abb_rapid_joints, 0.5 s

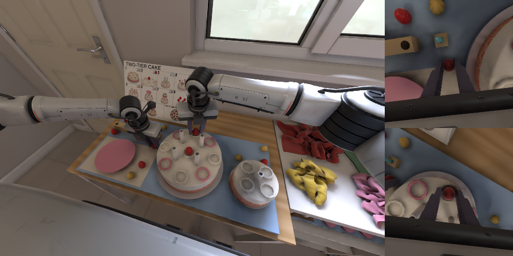R joints 89 -3 -94 74 -100 79 -121, 496 99 130, 20 7 -98, 33 -94 0, 36. L joints 81 62 -101 113 -109 70 -125, 433 288 38, 14 0 -99, -1 -100 0, 28. Torso joints 306. Base. Camera 146 20 553, 64 17 -75, 26 -97 0
T_ROB_R: MoveAbsJ [89.5,-2.7,-94.4,74.3,-99.5,79.1,-121.1], vmax, fine, tool0;
T_ROB_R: g_MoveTo 35.6;
T_ROB_L: MoveAbsJ [80.6,62.1,-101.1,113.1,-108.6,69.5,-125.2], vmax, fine, tool0;
T_ROB_L: g_MoveTo 28.2;
Set_torso [306.1];
Set_base [0.0,0.0,0.0];

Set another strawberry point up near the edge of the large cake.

T_ROB_R: MoveAbsJ [92.7,2.8,-92.3,80.9,-97.4,81.9,-119.7], vmax, fine, tool0;
T_ROB_L: MoveAbsJ [86.7,63.4,-96.5,117.5,-102.2,77.9,-124.7], vmax, fine, tool0;
T_ROB_L: g_MoveTo 26.5;
Set_base [0.1,0.0,0.0];
